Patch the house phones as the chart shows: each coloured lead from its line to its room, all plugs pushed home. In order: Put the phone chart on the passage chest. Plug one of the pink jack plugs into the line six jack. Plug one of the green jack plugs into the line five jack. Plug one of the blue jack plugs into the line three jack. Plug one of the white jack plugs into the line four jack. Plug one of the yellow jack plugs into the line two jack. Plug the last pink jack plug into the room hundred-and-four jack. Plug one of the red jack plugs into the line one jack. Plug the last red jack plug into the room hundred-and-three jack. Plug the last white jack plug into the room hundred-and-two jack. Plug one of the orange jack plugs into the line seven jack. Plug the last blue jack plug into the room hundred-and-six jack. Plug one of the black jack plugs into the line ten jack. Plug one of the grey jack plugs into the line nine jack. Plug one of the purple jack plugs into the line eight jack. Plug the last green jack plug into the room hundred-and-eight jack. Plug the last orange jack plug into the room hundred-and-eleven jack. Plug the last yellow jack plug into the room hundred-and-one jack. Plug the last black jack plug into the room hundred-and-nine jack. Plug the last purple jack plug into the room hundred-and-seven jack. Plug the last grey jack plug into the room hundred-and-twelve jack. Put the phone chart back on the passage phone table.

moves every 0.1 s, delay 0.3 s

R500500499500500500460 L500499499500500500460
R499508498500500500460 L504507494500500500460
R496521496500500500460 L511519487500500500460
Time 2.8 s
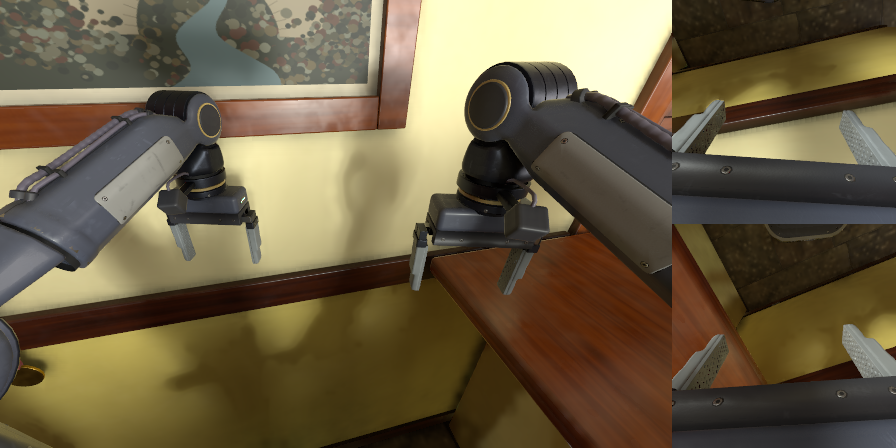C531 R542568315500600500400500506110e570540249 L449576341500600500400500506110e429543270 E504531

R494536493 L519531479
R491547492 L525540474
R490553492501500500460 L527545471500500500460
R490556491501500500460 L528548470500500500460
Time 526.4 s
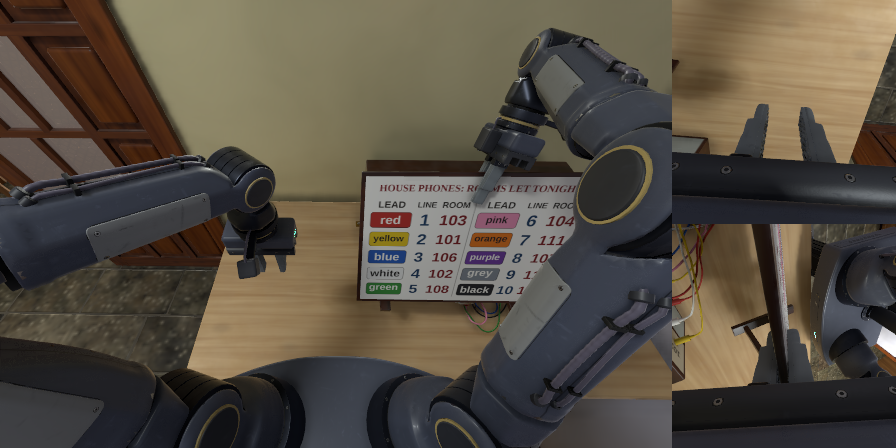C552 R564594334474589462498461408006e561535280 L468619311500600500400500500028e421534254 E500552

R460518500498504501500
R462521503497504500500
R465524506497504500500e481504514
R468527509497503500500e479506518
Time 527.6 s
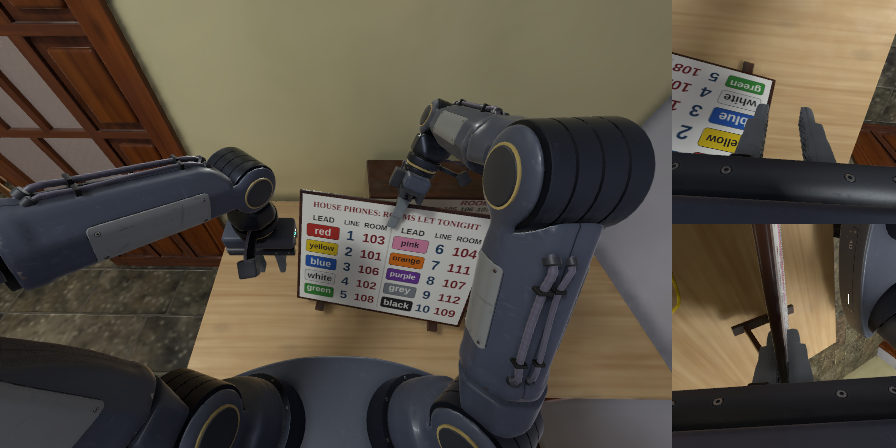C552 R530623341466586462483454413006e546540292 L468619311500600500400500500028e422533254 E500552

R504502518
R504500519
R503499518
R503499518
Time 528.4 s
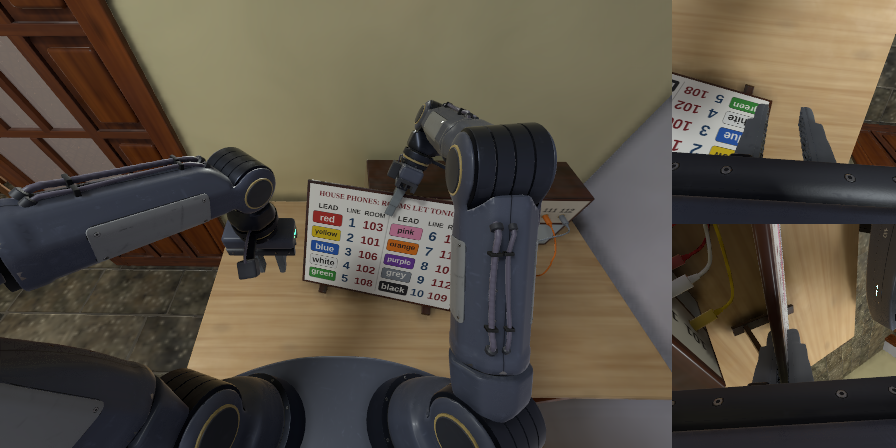C552 R532630358465585461480453414006e545552307 L468619311500600500400500500028e421534254 E500552

hold
hold
hold
R500500499
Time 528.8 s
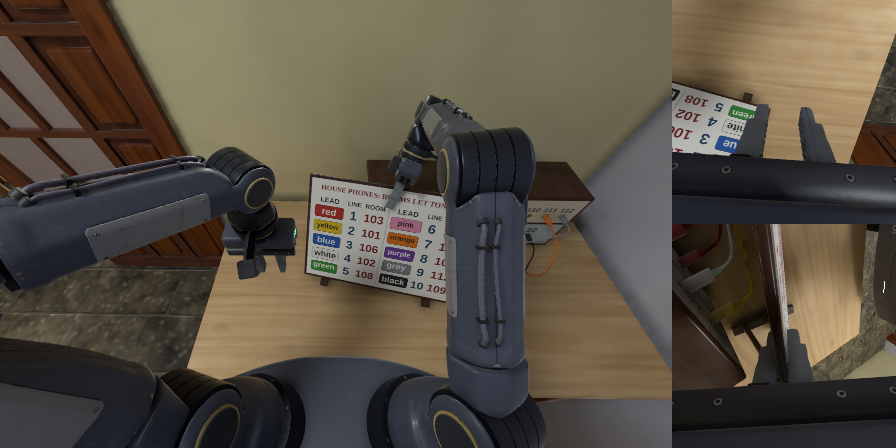C552 R533631362465585461480453414006e544555311 L468619311500600500400500500028e421534254 E500552

R500502499500499501500
R500503499
R501502499
R501502499
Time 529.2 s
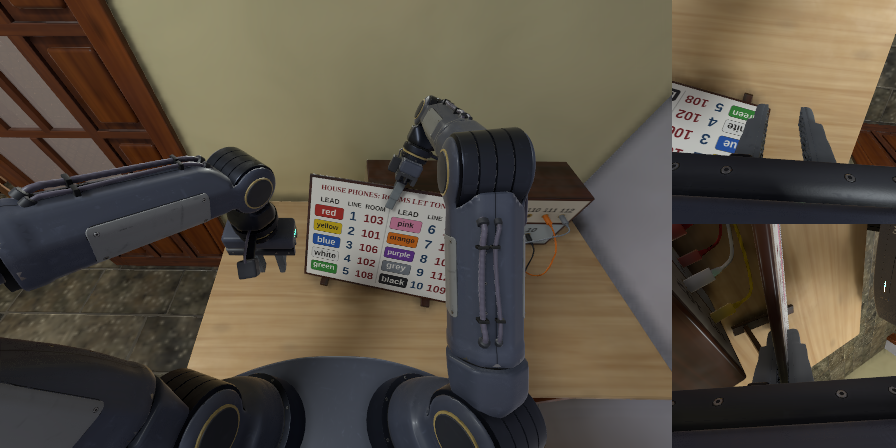C552 R533631362465585462480453414006e544555311 L468619311500600500400500500028e421533254 E500552

R500502499
R500502499
R500498499
hold
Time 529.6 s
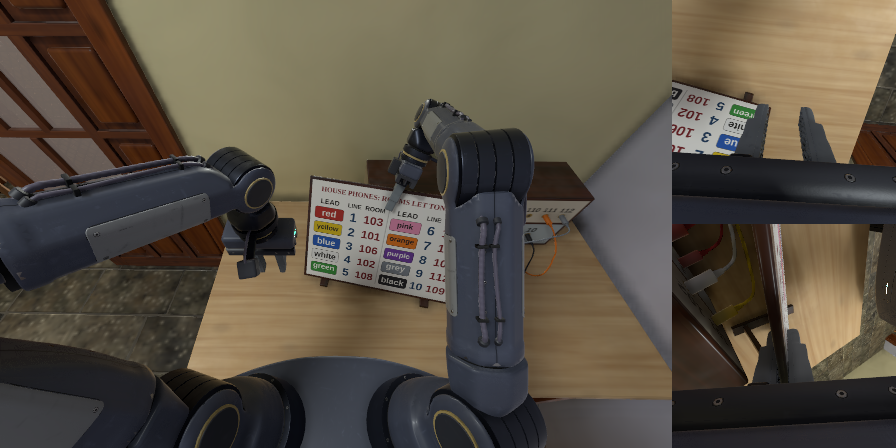C552 R533633362465585461481453414006e545556312 L468619311500600500400500500028e421534254 E500552

hold
hold
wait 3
R500500498500500500540
R500500498500500500540
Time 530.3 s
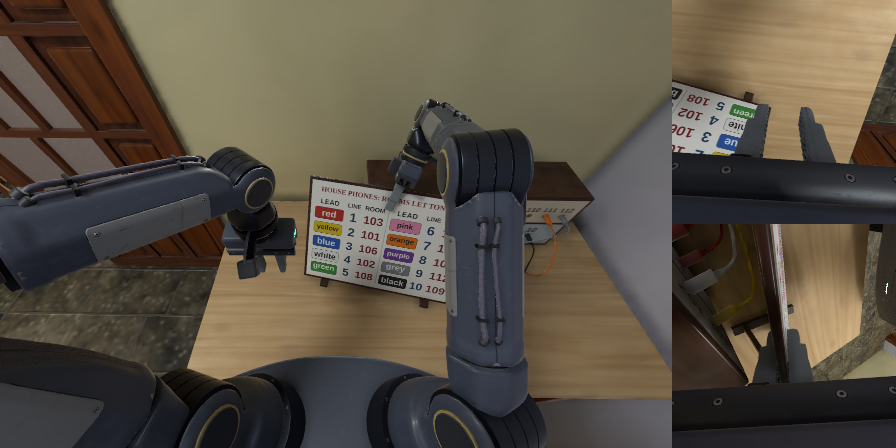C552 R533633362464585461481453414006e545556312 L468619311500600500400500500028e421534254 E500552

R500500499500500500540
R500500499500500500540
R500500499500500499540
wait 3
R500498499501500500500
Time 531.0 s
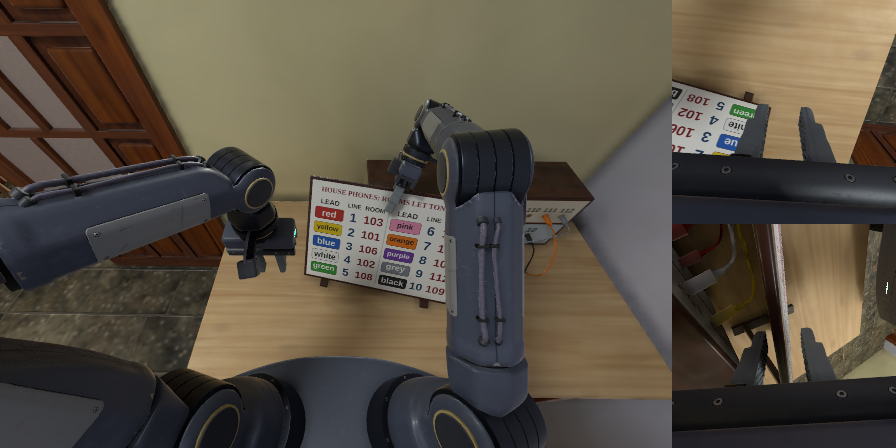C552 R533633363465585461481453414039e545556312 L468619311500600500400500500028e421534254 E500552

R501489504506501499500
R503478510513503497500
R504469514517505495500
R506465515519505494500
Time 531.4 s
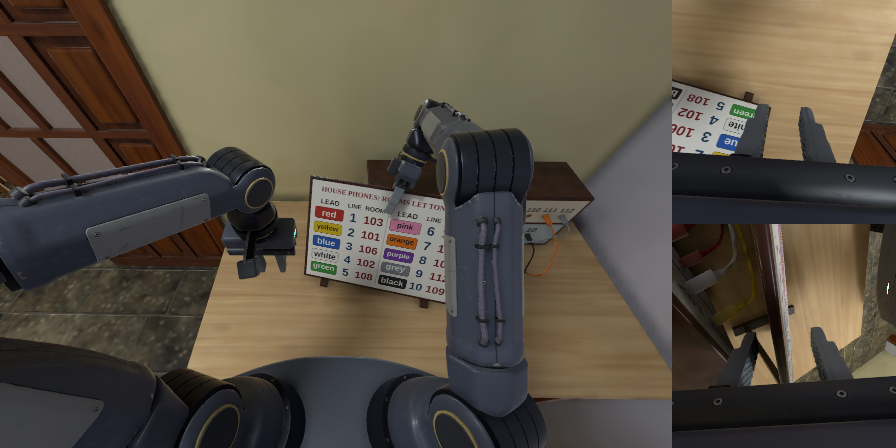C552 R533632363465587464480456413050e545555310 L468619311500600500400500500028e421534254 E500552

R514466511517503494500
R525468505515502495500
R539475494510500495500e512484477
R550481486505498495500e515488481
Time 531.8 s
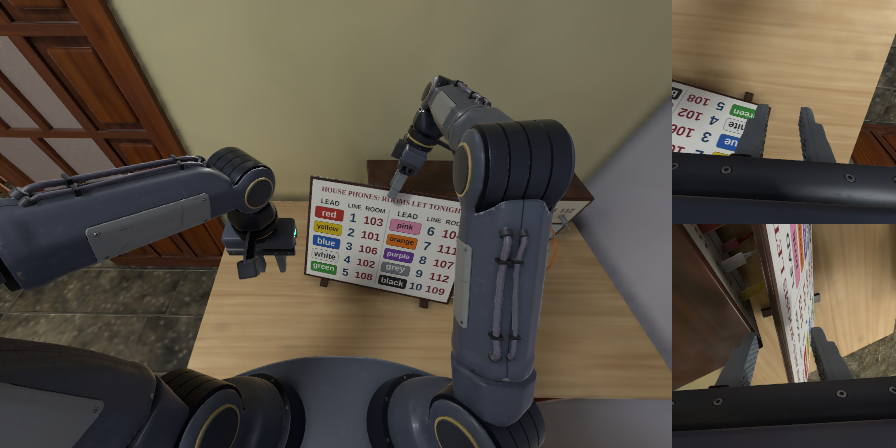C552 R535620369470594486473477407050e545548303 L468619311500600500400500500028e422534254 E500552

R555484483503496495500e518491484
R556485482503496496500e520492485
R556485481502496496500
R555484481502497496500
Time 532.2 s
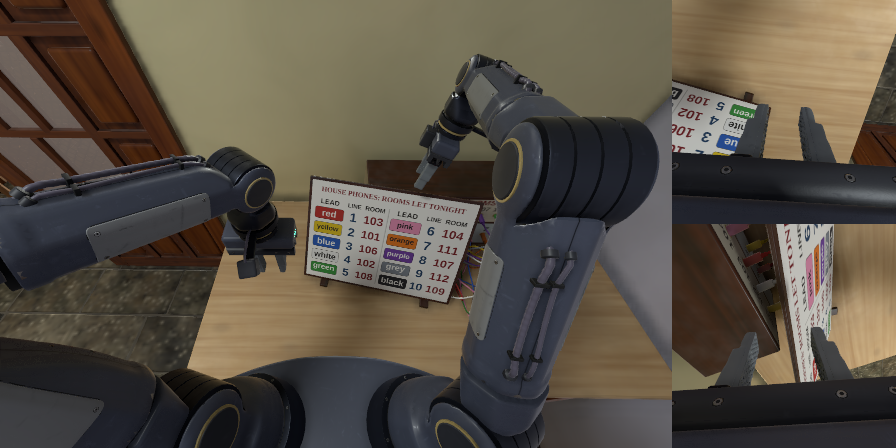C552 R552611366477597498472491404050e550540293 L468619311500600500400500500028e422534254 E500552

R555484482503497495500
R553484482503496495500
R544487485502497496500
R533490489502498497500
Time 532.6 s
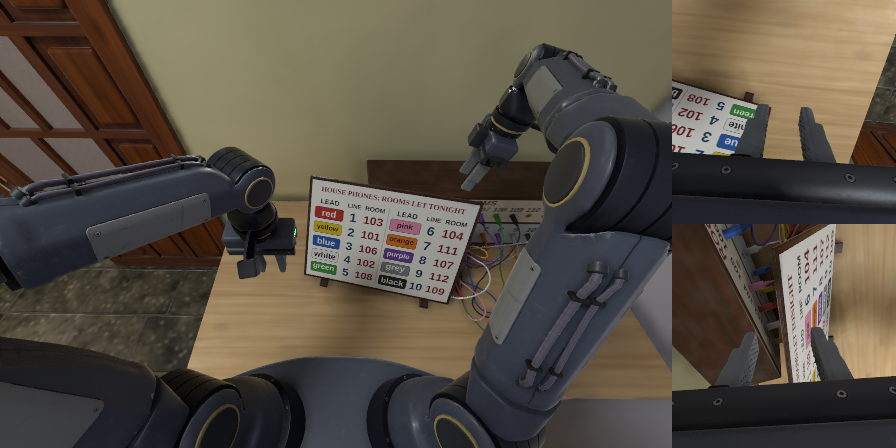C552 R574605359482598500477496403050e558538286 L468619311500600500400500500028e421534254 E500552

R518494494
R506498497500499499500
hold
hold
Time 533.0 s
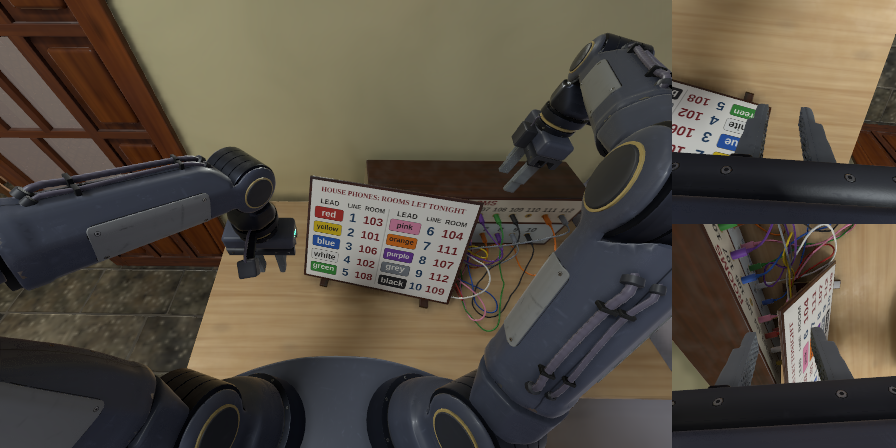C552 R591600354487599503481501402050e565537282 L468619311500600500400500500028e421534254 E500552

hold
hold
R497499489501508502500
R494500478501518503500e501490472
R491499465502528504500e507487452
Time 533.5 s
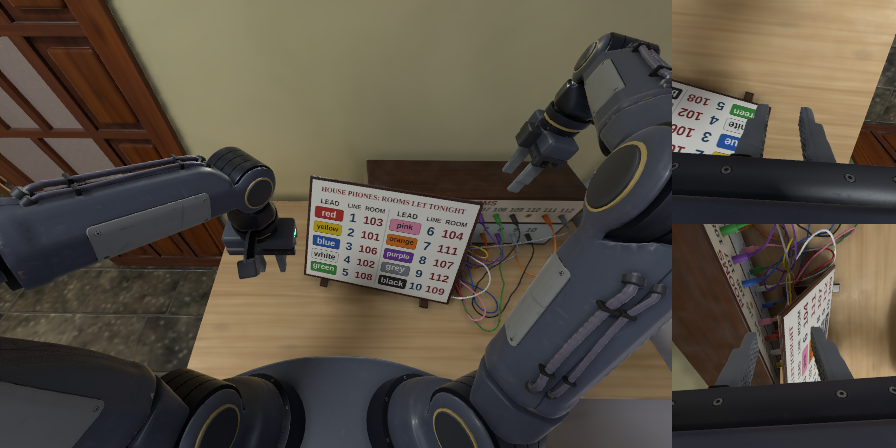C552 R592600354487599503481500402050e565537282 L468619311500600500400500500028e421534254 E500552

R489500457502535504500
R489501455503536505500
R489503457503535505500e557515422
R490502458504536504500e557528426
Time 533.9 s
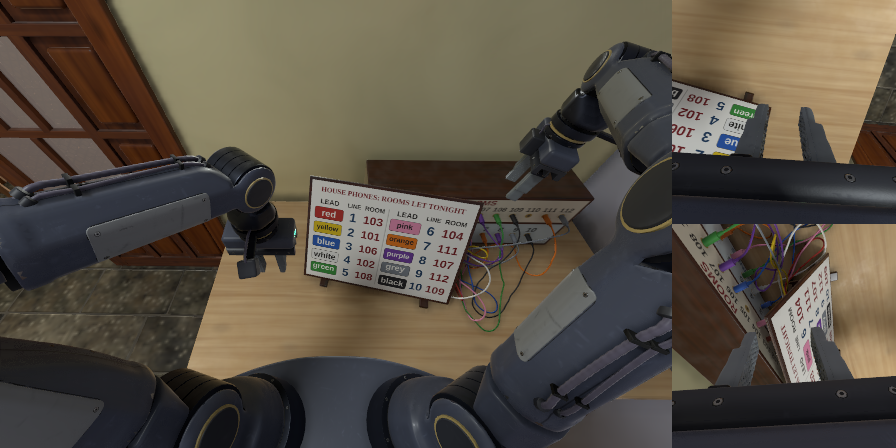C552 R590600346485599508459501409050e567533271 L468619311500600500400500500028e421533254 E500552

R490501455505539504500
R491500453506540503500
R491500454505539502500
R492501461504533502500
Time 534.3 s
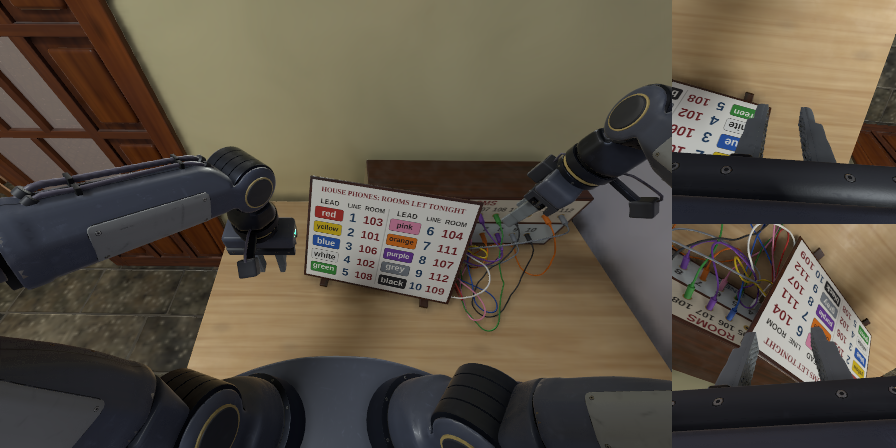C552 R585601327487597522416501446050e591542232 L468619312500600500400500500028e421534255 E500552

R494501471503524501500
R496501483501515501500
R498500493
hold
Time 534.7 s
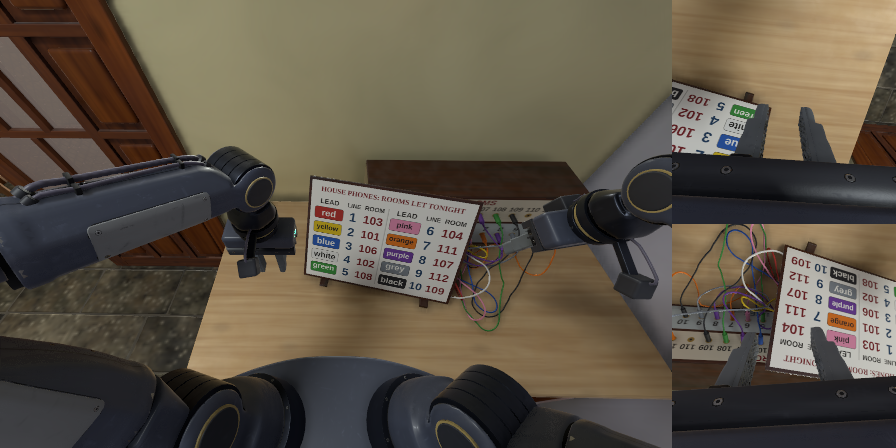C552 R582602312497594533401501488050e594550215 L468619312500600500400500500028e421534255 E500552

hold
hold
hold
hold
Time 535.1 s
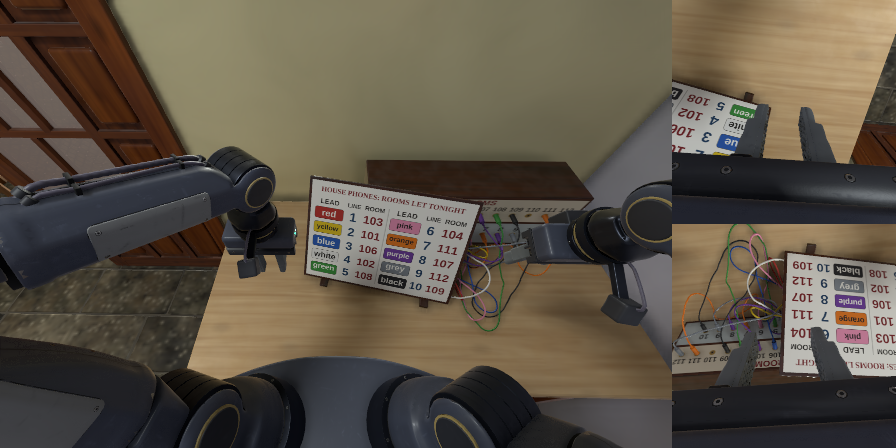C552 R581602307501594535400500502050e592552210 L468619312500600500400500500028e421534255 E500552

hold
hold
hold
hold
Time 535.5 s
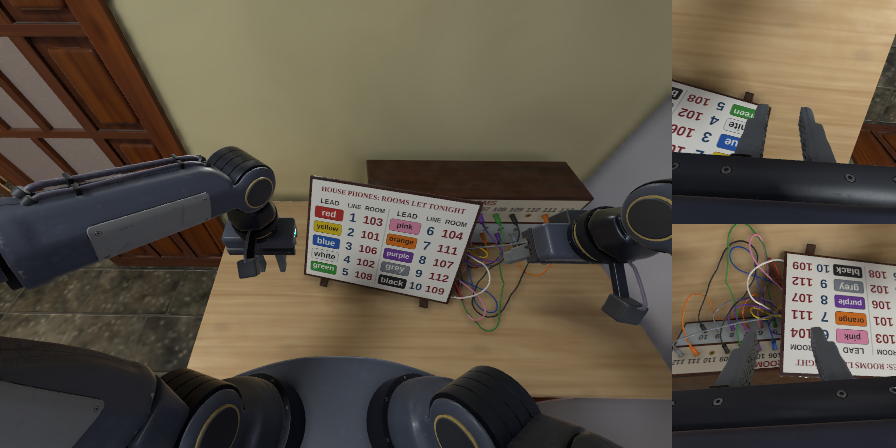C552 R581602307501594534400500501050e592552210 L468619312500600500400500500028e421534255 E500552

hold
hold
hold
hold
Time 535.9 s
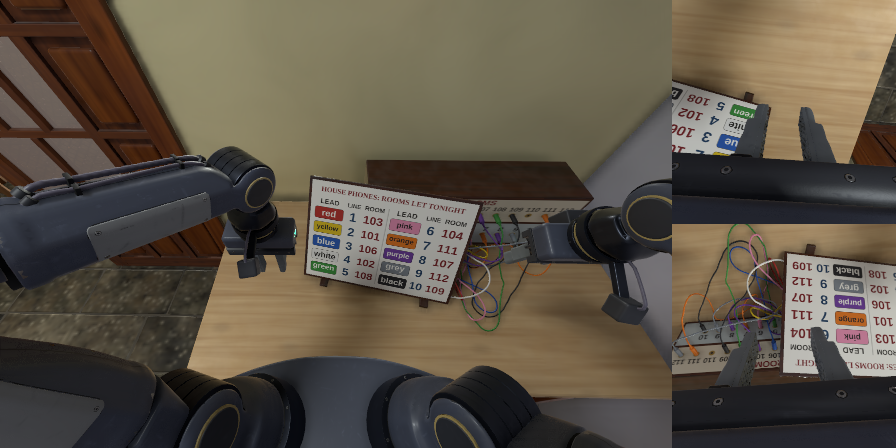C552 R581602307501594534400500501050e592552210 L468619312500600500400500500028e421534255 E500552

done
